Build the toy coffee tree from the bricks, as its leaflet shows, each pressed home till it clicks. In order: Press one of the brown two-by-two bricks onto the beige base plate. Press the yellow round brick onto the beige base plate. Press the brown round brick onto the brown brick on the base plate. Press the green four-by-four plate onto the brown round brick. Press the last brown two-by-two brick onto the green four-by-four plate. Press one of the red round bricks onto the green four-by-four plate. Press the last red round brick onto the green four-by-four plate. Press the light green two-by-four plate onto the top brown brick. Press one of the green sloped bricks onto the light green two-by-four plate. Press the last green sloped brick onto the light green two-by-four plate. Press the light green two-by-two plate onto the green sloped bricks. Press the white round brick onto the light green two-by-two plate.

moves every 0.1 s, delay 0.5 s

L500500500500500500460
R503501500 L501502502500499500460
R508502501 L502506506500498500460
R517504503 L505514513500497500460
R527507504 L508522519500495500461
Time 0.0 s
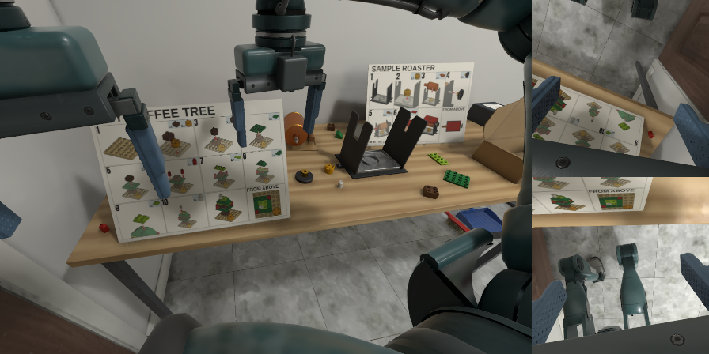C541 R505542325500600500593500538110e579500315 L462535279499600500407499463110e395494249

R537509505 L510529526500493500500
R543511506 L512534531500492499500
R545512506e538521484 L512537533501493499500e513511523
R546514506500500500500e538522481 L511538533501493500500e514511522
R547514507 L510539532501494500500e515514523
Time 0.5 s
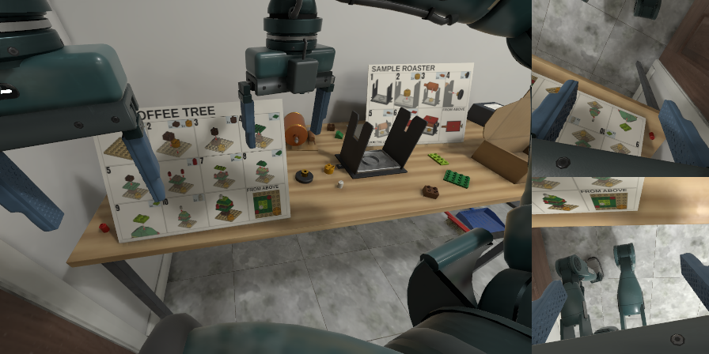C541 R510543326500600500593500538110e582501315 L464539283499600499409499460075e396494251

R546514507 L509539532500496500500e514517523
R543513507 L507538530500497500500
R538512506 L506533526
R529509504 L505525519
R519506503 L503517513
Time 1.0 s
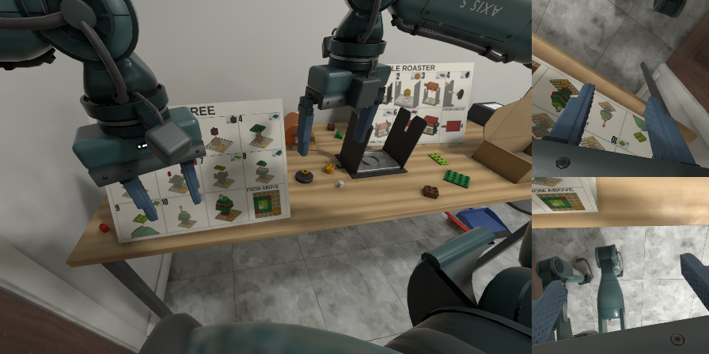C541 R533550329500600500593501538110e601512308 L469557299500600500415500448049e402500263

R510503502 L501509507
hold
hold
hold
L500500500
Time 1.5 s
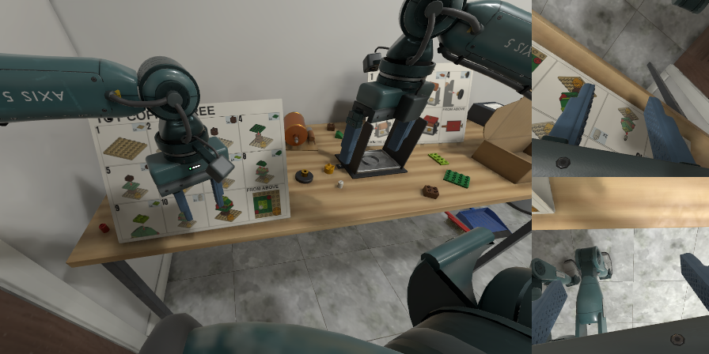C541 R552556332499600500593501538110e614525298 L473574312500600499417500445049e409509273

hold
R500496500e500494499 L500496500e501494500
R500488500e500487499 L500488500e501486500
R500480500e500481500 L500480500e500480500
R500475499e499477501 L500475500e500477500
R500472500e499475501 L500472500e500475499
R500474500e499476501 L500474500e500476499
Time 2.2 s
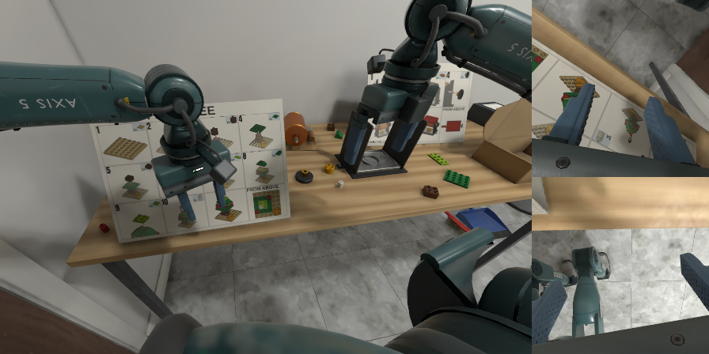C541 R554556332500600500593500538110e616526297 L473576313500600500416500445049e409510274

R500478500e500478500 L500477500e500478500
R500479500e500478500 L500479500e500479500
R500479500e500478500 L500479500e500479500
R500478500e500478500 L500479500e500478500
R500479500e500479500 L500479500e500478500
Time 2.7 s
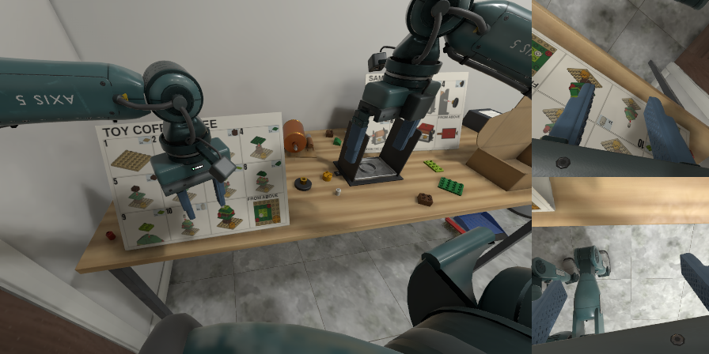C541 R554555332500600500593500538110e615526297 L473574313500600500416500445049e410509274

R500481500e500479500 L500481500e500479500
R500488500e501483499 L500488499e500484501
hold
hold
hold
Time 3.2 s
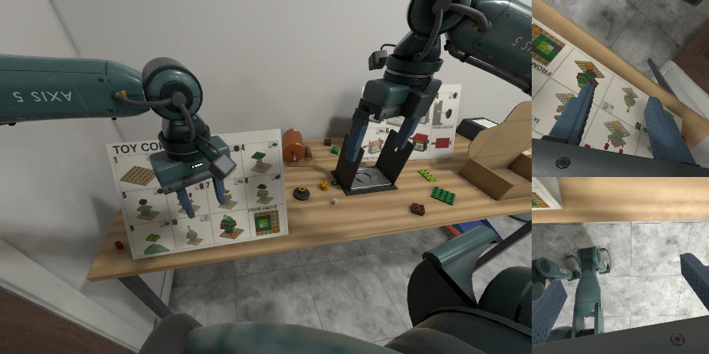C541 R554554332500600500593500538110e615525297 L473574313500600500416500445049e410509274

hold
hold
B500500499
B503499494
B507497484
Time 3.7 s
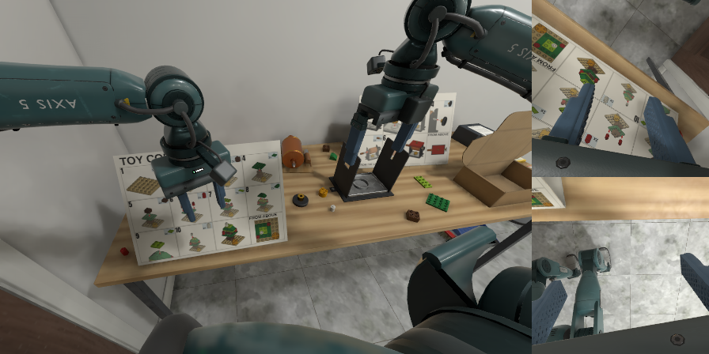C541 R554556332500600500593500538110e616526297 L473576313500600500416500445049e410510274

B511495474
B515492463
B519490455
B522489446
B525488439
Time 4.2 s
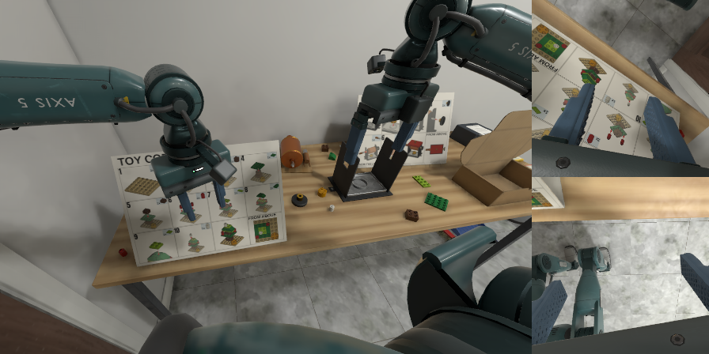C541 R554556332500600500593500538110e615526297 L473576313500600500416500445049e409510273

B527486432
B530484426
L501500501 B531483422
B532482420
B533482417
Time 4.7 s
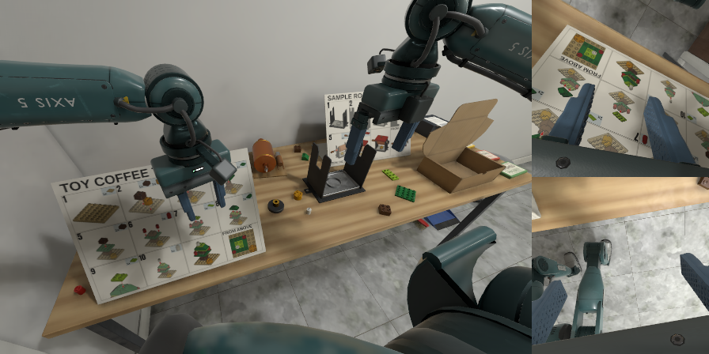C541 R554556332500600500593500538110e614526298 L473576313500600500416500445049e409510270

B534482417
B533482418
B532483420
B531484423
B529485428
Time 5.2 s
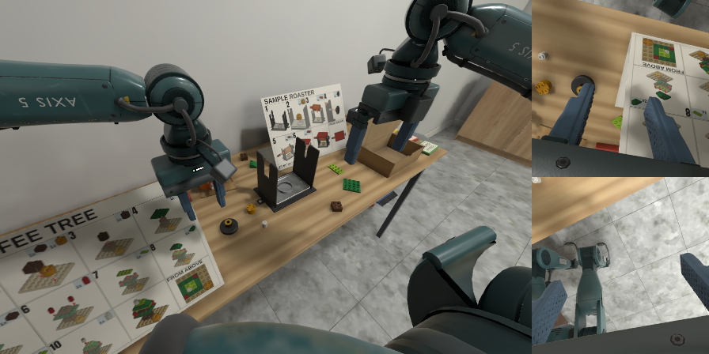C541 R554556332500600500593500538110e613526298 L473576313500600500416500445049e408510269

B527485433
B524487440
B521489449
B518492457
B514494466
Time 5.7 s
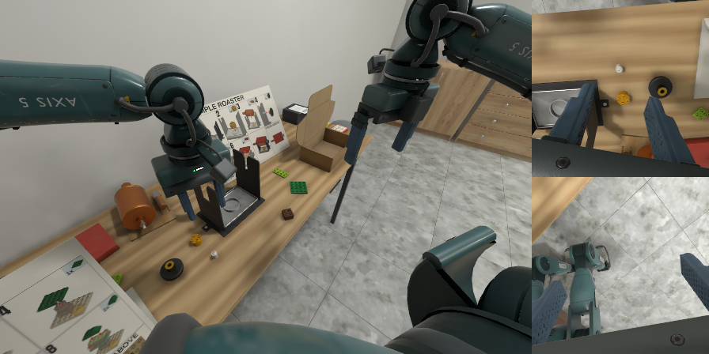C541 R554556332500600500593500538110e614526298 L473576313500600500416500445049e408510270

B510495476
B505497487
hold
hold
hold
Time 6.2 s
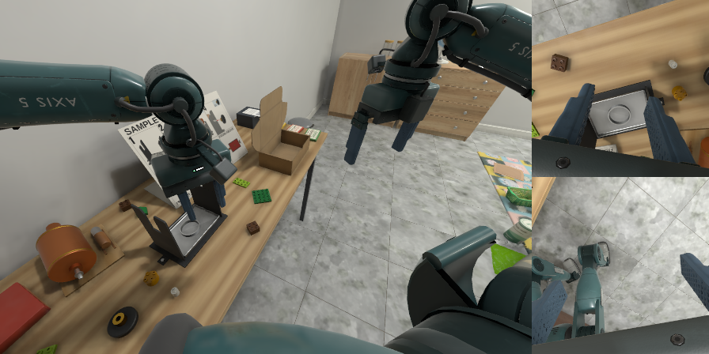C541 R554556332500600500593500538110e615526297 L473576313500600500416500445049e409510272

hold
hold
hold
L501504503
L503510507
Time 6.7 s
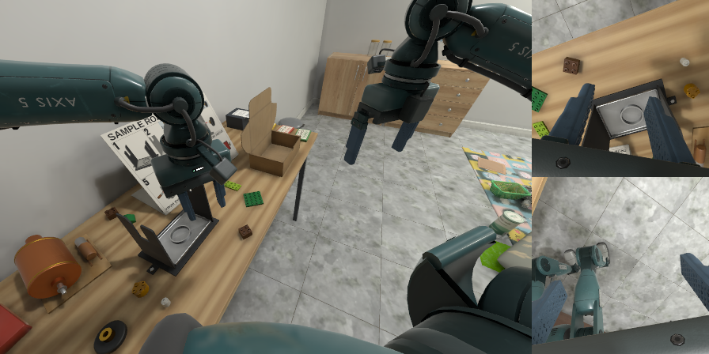C541 R554556332500600500593500538110e616526297 L473576313500600500416500445049e410510274

L507519514
L509526519
L511533524
L512537527
L512540528
L511541527
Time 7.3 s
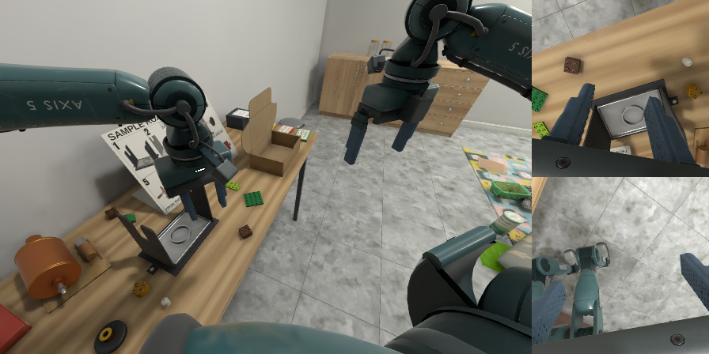C541 R554556332500600500593500538110e616526297 L474577315500600500417500445049e411511275

L510542526
L509540525
L508535522
L506529517
L504522511
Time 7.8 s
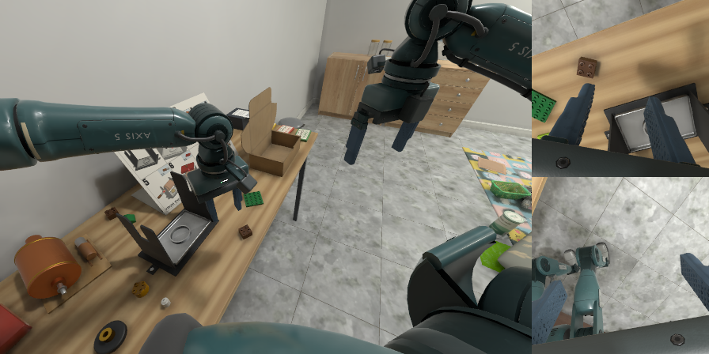C541 R554556332500600500593500538110e616526297 L480594327500600499416500445049e421523283

L502514506
L501507502
L499504500
L499502500
hold
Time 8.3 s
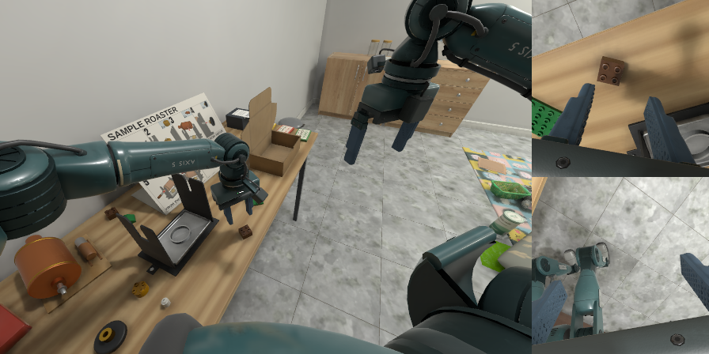C541 R554556332500600500593500538110e616526297 L484614339500600499416500445049e433537288

hold
hold
L501506500
L502513500500501501500
L503521501
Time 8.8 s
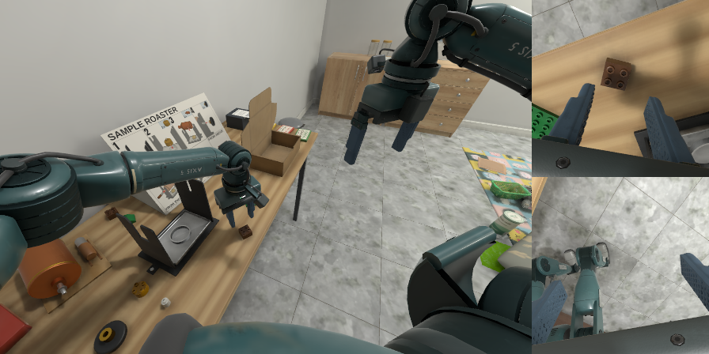C541 R554556332500600500593500538110e616526297 L485618340500600500416500445049e434540289

L503525502500502500500
L501526501
L500522500
L501516500
L501511500
hold
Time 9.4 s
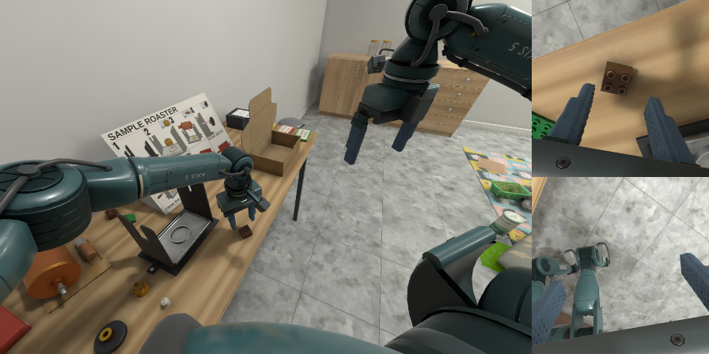C541 R554556332500600500593500538110e616526297 L486623341500600500416500446049e437544289

hold
hold
L499500500500500501460
L499500500500500501460
L500500500500500500460
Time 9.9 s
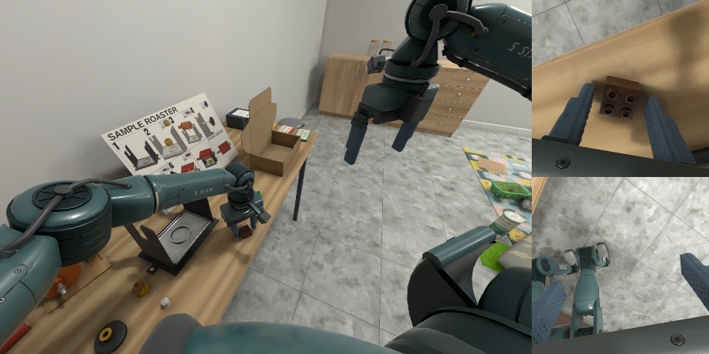C541 R554556332500600500593500538110e616526297 L486633341500600500415500447049e440550288

L500500500500500500462
hold
hold
hold
L500498500
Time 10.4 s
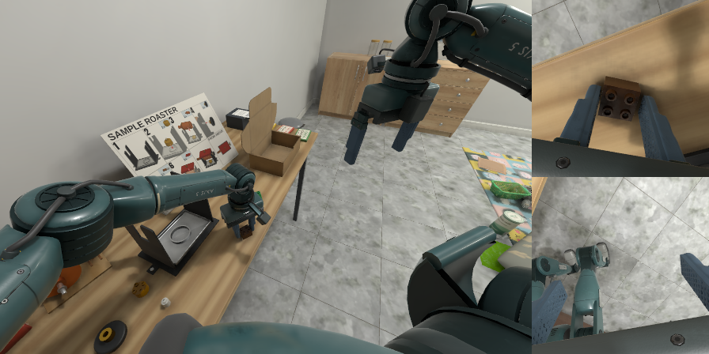C541 R554556332500600500593500538110e616526297 L486633341499600500415499447034e440551288

L500494500
L500489499
L498484498500499500500
L493479493500497500500e485478500
L487475486500494499500e475473499
Re500500500 L480471479500491499500e464470494
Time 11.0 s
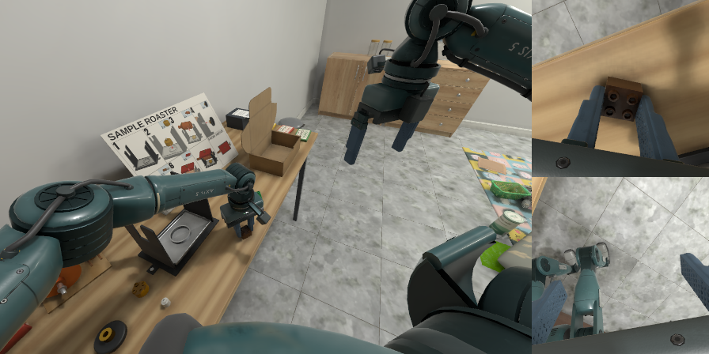C541 R554556332500600500593500538110e616526297 L486633341499600500415499447031e440550288

L475470473499489500500
L471468469499488500500
L469469467499487500500
L468468466500487500500
L468469466500487500500
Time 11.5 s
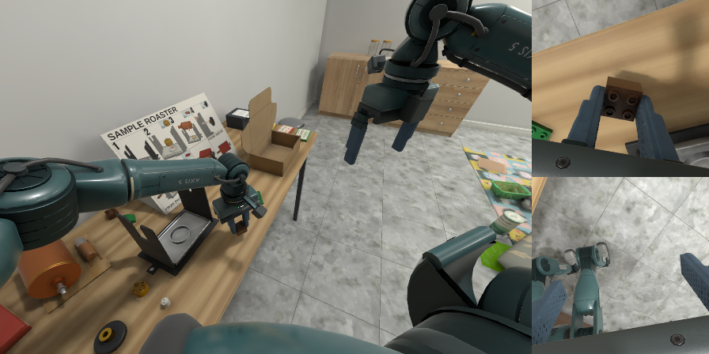C541 R554556332500600500593500538110e616526297 L482622337500600501419500442031e433541288

L468469467499487500500
L468469467499486500500
L467469467499486500500e468476465
L467470467499487500500e469478461
L465472467499487500500e470483458
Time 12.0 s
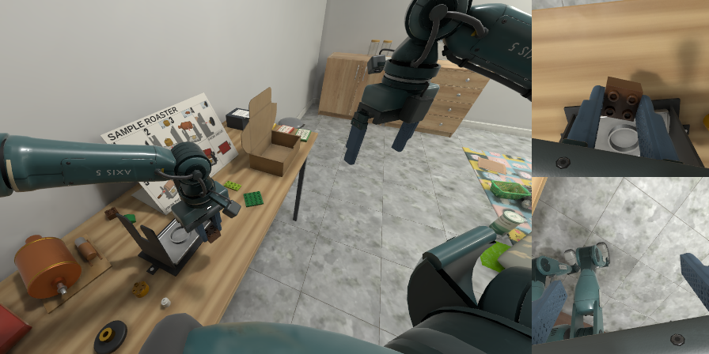C541 R554556332500600500593500538110e616526297 L466606320500600501433500425031e411526280

L463474466499487501500e470488454
L461476467499487501500e471492451
L459477467499487500500e472498447
L458479468499487500500e475502445
L459480468499488500500e479507444
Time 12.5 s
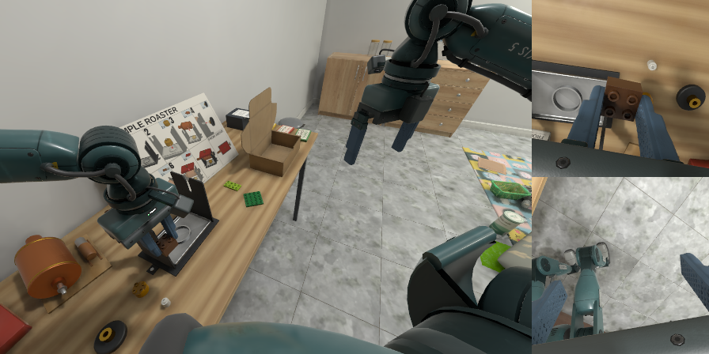C541 R554556332500600500593500538110e616526297 L449590303500600500453500411031e393513262

L458481468499488500500e482512443
L457482468499488501500e485518444
L455486468499488501500e489523445
L453489468499488500500e493528446
L452493469499488500500
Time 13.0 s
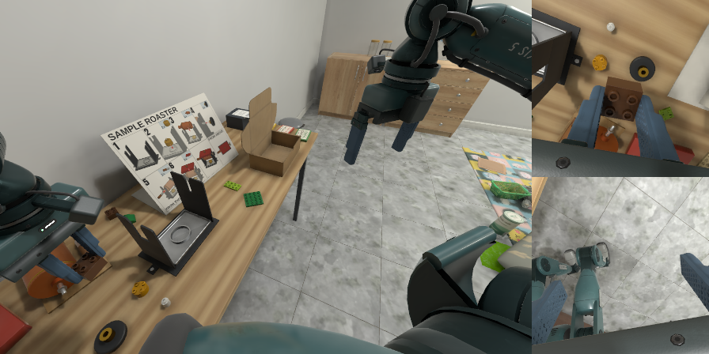C541 R554556332500600500593500538110e616526297 L429578286500600500475500403031e378510235

L452495470499488501500
L451497469499487501500
L450497469499488501500
L451497469499488500500
L452497470499488500500
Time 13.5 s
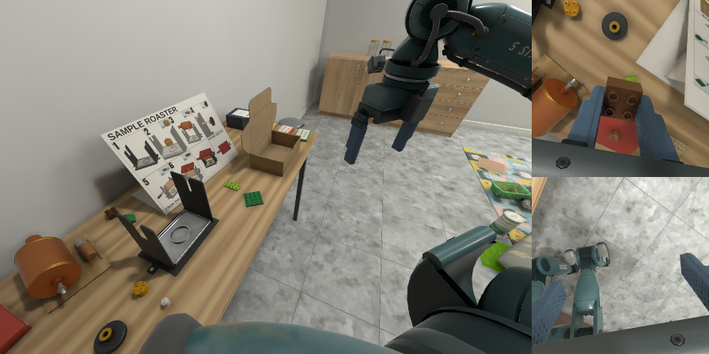C541 R554556332500600500593500538110e616526297 L406570269501600500496500400031e371521206

L459497474499490501500
L465498478499492501500
L469498481499493501500e505501488
L466497479499492500500e506494486
L459496474499490500500e507492484
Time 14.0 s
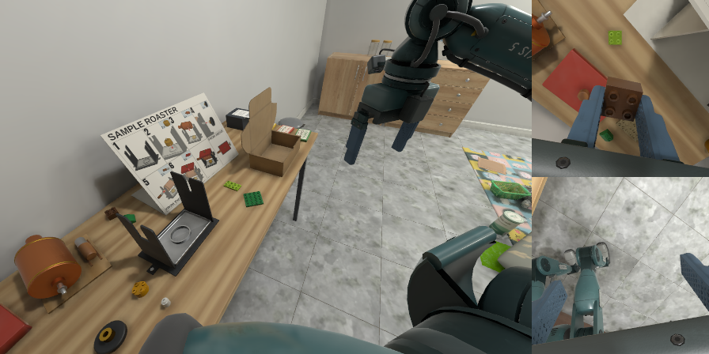C541 R554556332500600500593500538110e616526297 L382568254501600500518500402031e373540186

L454496470500488501500e507494486
L453498470500488501500e506496488
L457503472500488501500e505495490
L463510474499487501500e505493490
L472522478499487501500e507494488
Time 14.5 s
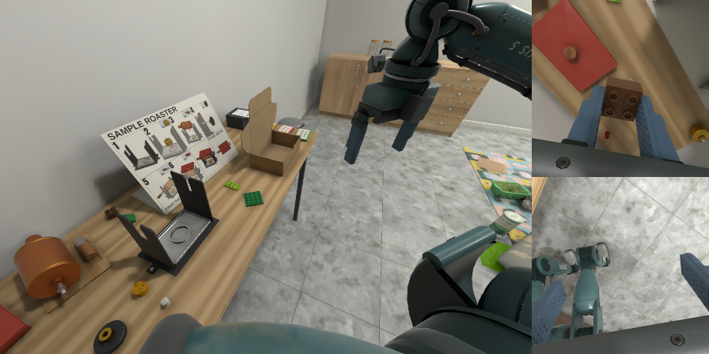C541 R554556332500600500593500538110e616526297 L363566243501600500533499406031e376544177

L481535482500486501500
L488545485500485501500
L493551487500484500500
L496554488500484500500
L497554489500484501500
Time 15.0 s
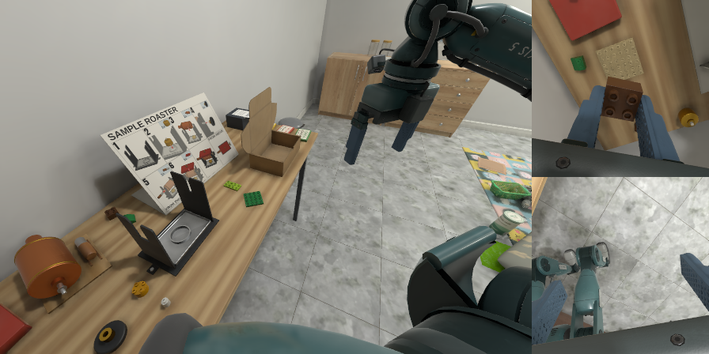C541 R554556332500600500593500538110e616526297 L341569229500600499553499415031e380541171

L496553489500485501500e504503496
Re500502501 L496553488500485500500e501504499
L496548490500487500500e499503502
L497542492500489501500
L498534494500492501500
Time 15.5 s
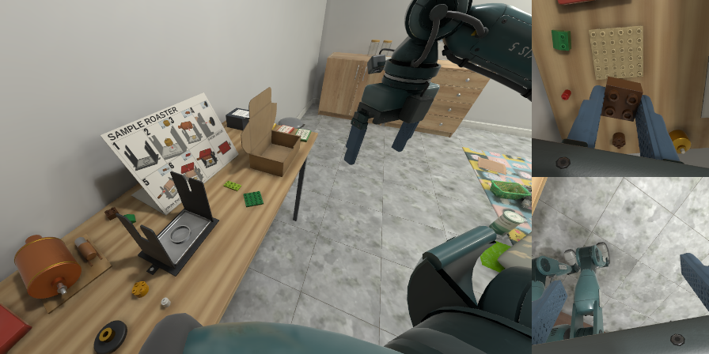C541 R554556332500600500593500538110e616526297 L336594222501600499575499433031e384540165

L499522496501495500500
L499513498
L500507500500499500500
hold
hold
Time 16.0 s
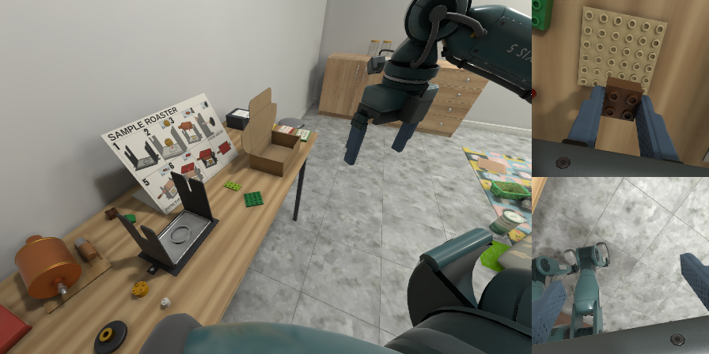C541 R554556332500600500593500538110e616526297 L334619217500600499588499453031e384541165

hold
L498503499
L497506499
L495510498500501500500
L495512498
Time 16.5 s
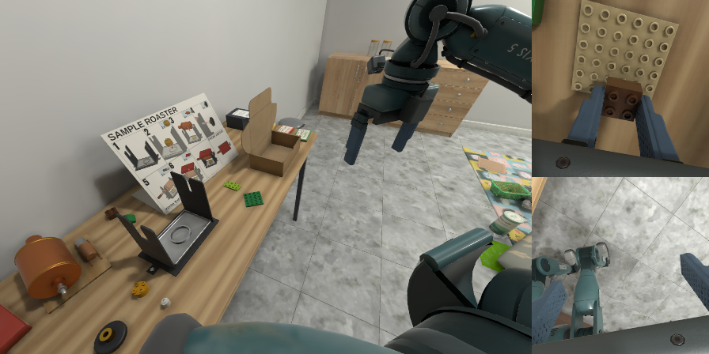C541 R554556332500600500593500538110e616526297 L334625216500600500590499456031e383541166

L496511499
L498509500
L499507500
L500507500
L501507500
L501511500
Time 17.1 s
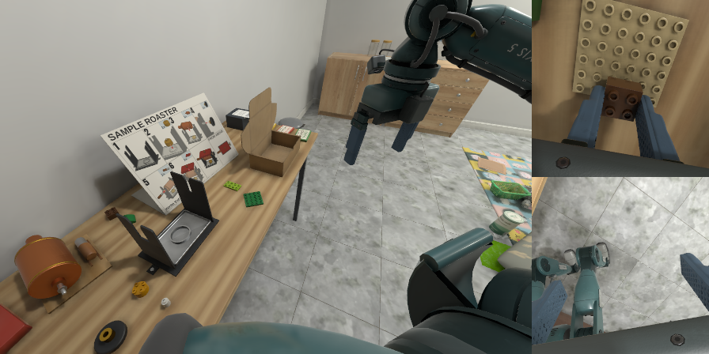C541 R554556332500600500593500538110e616526297 L332628215501600500590499456031e382541168

L501513500
L501514500
hold
hold
hold
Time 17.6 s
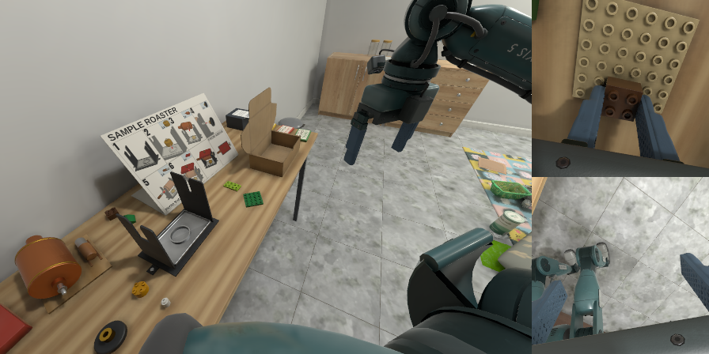C541 R554556332500600500593500538110e615527297 L331631215500600500590500456031e380541170

hold
L500504500
L500501500500500500511
L500500500
hold
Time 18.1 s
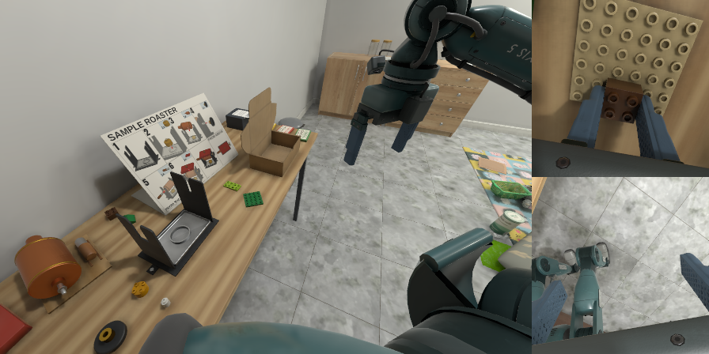C541 R554556332500600500593500538110e615527297 L332633215500600500590500456031e379541171

hold
hold
hold
L500500500500500500460
L500500500500500500460
